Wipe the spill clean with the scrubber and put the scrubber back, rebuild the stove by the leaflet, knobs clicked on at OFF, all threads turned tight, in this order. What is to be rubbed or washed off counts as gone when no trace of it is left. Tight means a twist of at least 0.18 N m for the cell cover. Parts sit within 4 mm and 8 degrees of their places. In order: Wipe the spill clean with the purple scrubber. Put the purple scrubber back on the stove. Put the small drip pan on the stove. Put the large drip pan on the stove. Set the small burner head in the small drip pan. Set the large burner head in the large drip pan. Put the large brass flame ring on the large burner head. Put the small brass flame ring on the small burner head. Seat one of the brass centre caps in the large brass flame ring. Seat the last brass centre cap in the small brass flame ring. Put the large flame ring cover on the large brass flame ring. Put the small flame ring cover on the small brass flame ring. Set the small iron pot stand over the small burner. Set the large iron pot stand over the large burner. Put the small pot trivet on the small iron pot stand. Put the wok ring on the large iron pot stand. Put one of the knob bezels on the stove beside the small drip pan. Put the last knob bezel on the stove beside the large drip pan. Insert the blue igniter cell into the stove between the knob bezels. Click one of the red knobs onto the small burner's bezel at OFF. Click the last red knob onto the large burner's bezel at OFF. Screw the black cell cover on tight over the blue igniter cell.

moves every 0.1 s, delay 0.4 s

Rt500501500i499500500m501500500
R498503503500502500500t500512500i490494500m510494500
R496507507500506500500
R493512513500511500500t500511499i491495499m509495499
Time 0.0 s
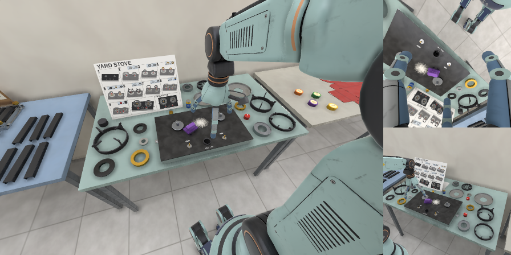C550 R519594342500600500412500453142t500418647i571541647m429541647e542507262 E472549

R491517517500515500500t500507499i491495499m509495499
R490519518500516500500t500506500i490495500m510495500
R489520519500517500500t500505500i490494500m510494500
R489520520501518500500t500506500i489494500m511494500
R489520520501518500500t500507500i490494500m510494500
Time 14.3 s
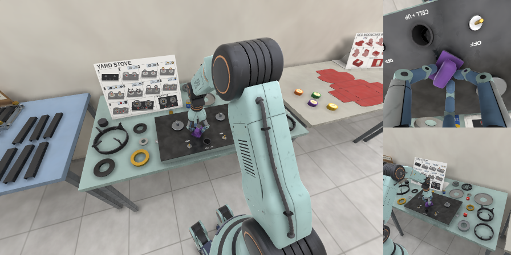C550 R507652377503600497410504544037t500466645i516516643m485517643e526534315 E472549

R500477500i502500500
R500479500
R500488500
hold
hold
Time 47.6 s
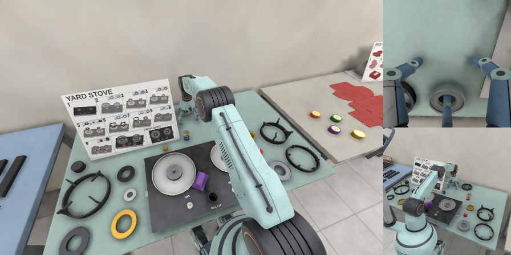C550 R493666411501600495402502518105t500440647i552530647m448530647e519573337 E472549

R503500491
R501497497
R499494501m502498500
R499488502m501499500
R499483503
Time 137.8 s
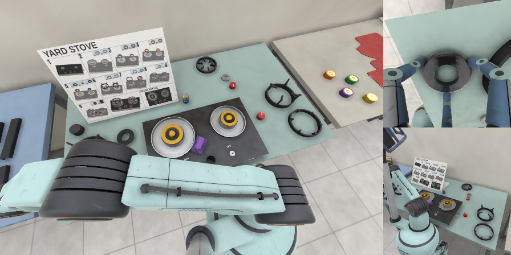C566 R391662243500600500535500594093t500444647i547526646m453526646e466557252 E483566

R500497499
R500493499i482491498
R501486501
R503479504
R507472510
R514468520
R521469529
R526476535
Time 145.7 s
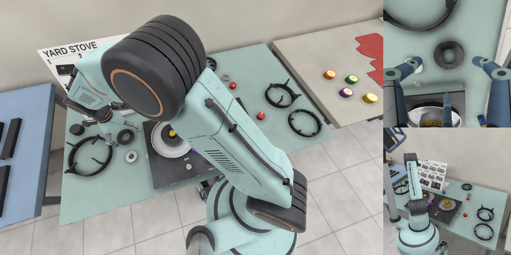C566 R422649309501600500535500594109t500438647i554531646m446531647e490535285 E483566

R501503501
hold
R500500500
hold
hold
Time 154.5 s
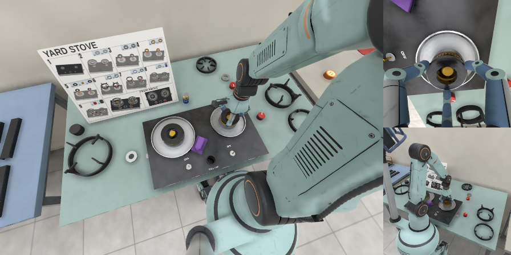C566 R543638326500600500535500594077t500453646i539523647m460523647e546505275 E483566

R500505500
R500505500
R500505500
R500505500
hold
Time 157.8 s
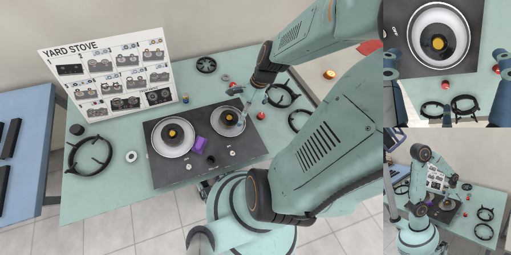C566 R558631336498600501532500595142t500405639i582547639m419547639e548505275 E483566

R545503525500498499500
R545503525500498499500
R544503525500498499500
R545503526501498499500
R544504526501498499500
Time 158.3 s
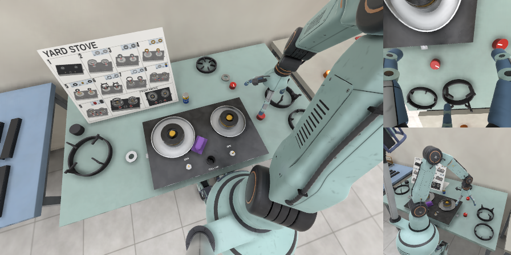C566 R583633350499600500528500596142t500406639i582547640m419547639e557511289 E483566

R544505525500498499500
R542507524
R536511521500499499500
R526517515501498499500
R517520509
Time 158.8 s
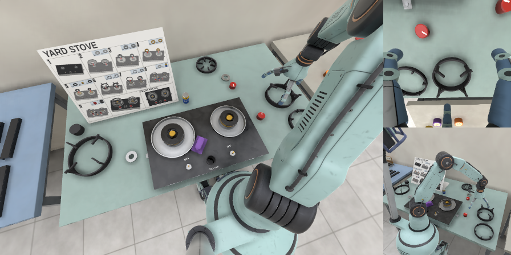C566 R608634365499600500524500597142t500406639i582547640m419547639e570521302 E483566

R507518504
R502512502
R499506500
hold
hold
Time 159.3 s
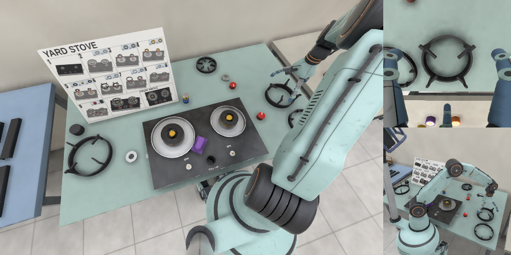C566 R623643373499600500522500598142t500406639i582547640m419547639e581533312 E483566

hold
hold
R501504499
R501511499
R501527500
R500539500
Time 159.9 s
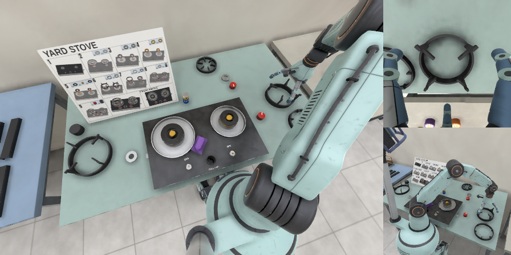C566 R623645373500600500522500598142t500406639i582547640m419547639e582535313 E483566

R500531500
R500515500
R500505500
R500503499
hold
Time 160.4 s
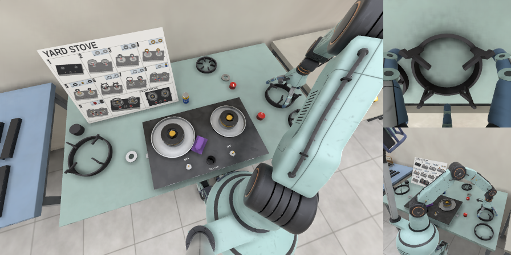C566 R623658373500600500522500598142t500406639i582547640m419547639e584540316 E483566

R500500500
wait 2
Rt500512507i488493507m510494507
hold
Rt500511506i488493506m510494507
Rt500505501i491495502m509494503
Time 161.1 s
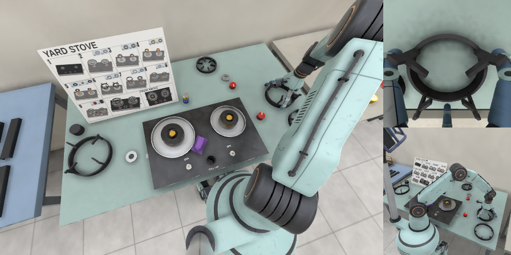C566 R623660373500600500522500598142t500406639i582547640m419547639e585542318 E483566

Rt500496498i501500500m500499500
Rt500514504i478487507m523486507
Rt500535506i451472505m549472505
Rt500551504i432461495m567462495
Rt500550504m566462495
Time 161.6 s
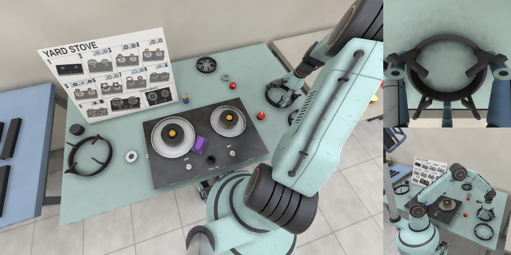C566 R623660373500600500522500598142t500416645i572542645m428542645e585542318 E483566

hold
R499495499i434460495
R497484498
R490473495
R478467488
R468469482
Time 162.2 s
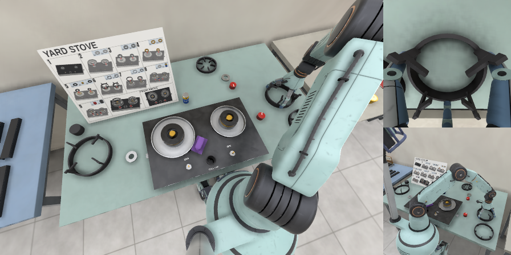C566 R623660373500600500522500598142t500418646i570542646m431541646e585542318 E483566

R461475478
R459481477t500550503i435459495m564461495
R458483477
R459483476
R458483476
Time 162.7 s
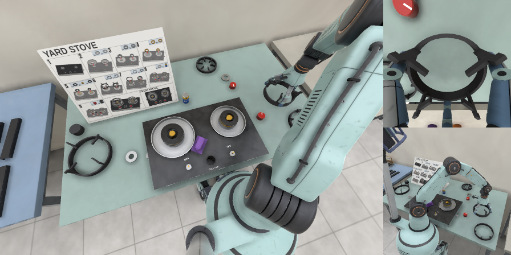C566 R612647367500600501522499598142t500417646i570541646m431541646e577530311 E483566

R458484476
R459484477
R458484477
R458484477
R458484476i436458495m564462495
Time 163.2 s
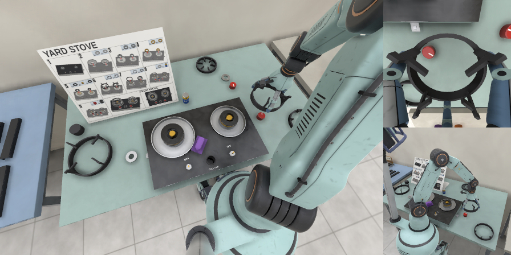C566 R590638354501600501522499598142t500417645i570541646m431540646e563516298 E483566

R458485476
R458489476
R457494476
R460502478
R463513480
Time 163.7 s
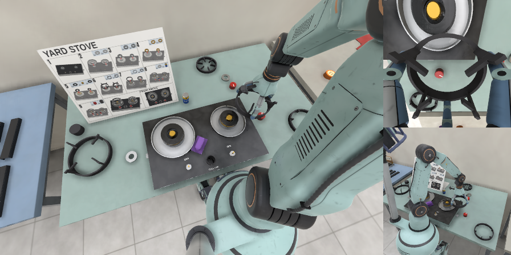C566 R567630340501600501522499598142t500417645i571541646m431540647e551507281 E483566

R473522485t500552503m562462495
R486526493
R495524498
R499518499
R500509499
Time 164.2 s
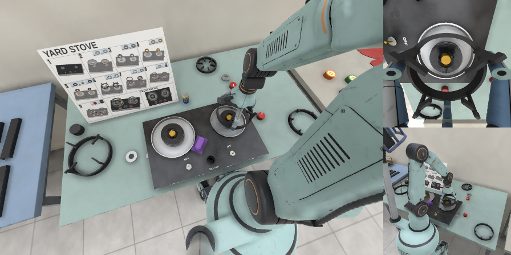C566 R545633328501600501522499598142t500417645i571540646m431540647e547504270 E483566

hold
hold
Rt501552503i436458494m561461495
hold
hold
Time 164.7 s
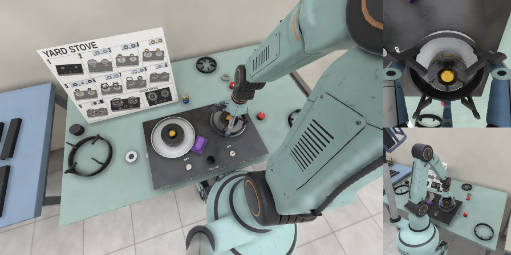C566 R543643326500600500522500598142t500417645i571540646m431540647e546507279 E483566

R501499501
R502501502499499501500
R502502501
R501503500i436458495m560462496
R500504500
R500504500
R500503500
R500503499
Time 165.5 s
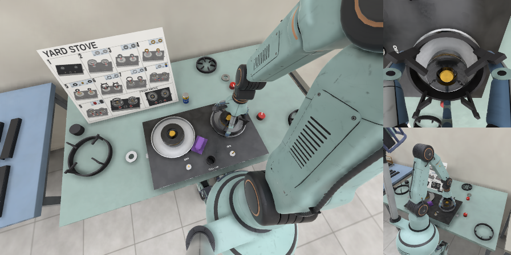C566 R544644327499600499521501598142t500416645i571540646m431540647e546507281 E483566

R500504500
R500503500
R500498500t501553503m559462496
hold
hold
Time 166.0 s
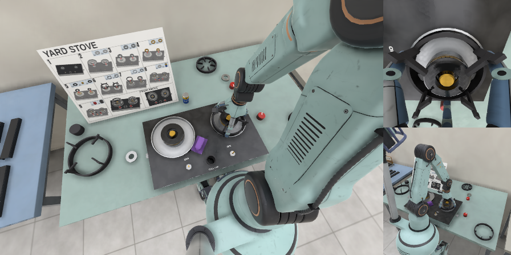C566 R544647327499600499521501598142t500416645i571540646m431540647e546508284 E483566

hold
Rt501553503i437457494m558463497
hold
Rt501552504i438461496m555464498
R500501500t501524506i470480506m527483506
Rt500499500i500500501m500500501
Rt500498500i502501500m498501500
Rt500496500i504502499m497502499
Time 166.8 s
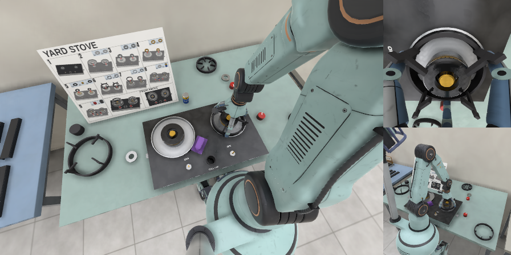C566 R544647327499600500521501598142t500416645i571540646m431540647e545509284 E483566

Rt500492496i507504495m493504495
Rt500495496i507504495m493505494
Rt500499498i503502498m495504496
Rt500502500i500501500m499501499
Rt500503501m501499501
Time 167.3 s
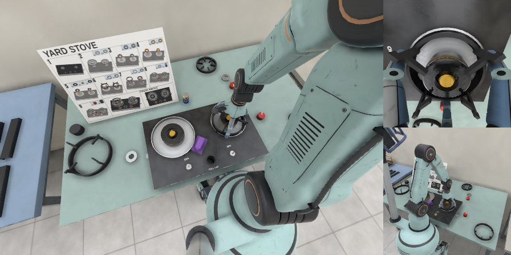C566 R544647327499600500521500598142t500412645i574542645m427542646e545509285 E483566

Ri498499501
R499494500
R499486500
R500478500
R501472499
R500472500
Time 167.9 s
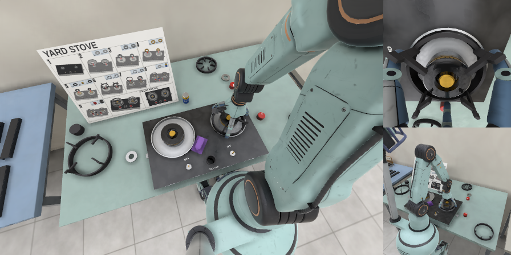C566 R544647327499600499521501598142t500411642i578545642m423544642e545509285 E483566

R500476500
R500484500
R500493500
hold
hold
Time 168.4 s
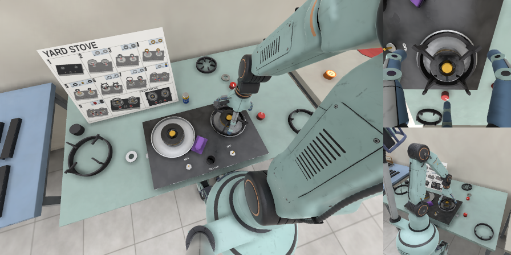C566 R544634327499600500521501598142t500411642i577544643m423544642e546505273 E483566

R488500497t500506504i494497504m505497504
R474501494t500511504i490494504m509495504
R461501491i489494504m510495504
R452501488500500500500t500508501i491495501m510495502
R448501487
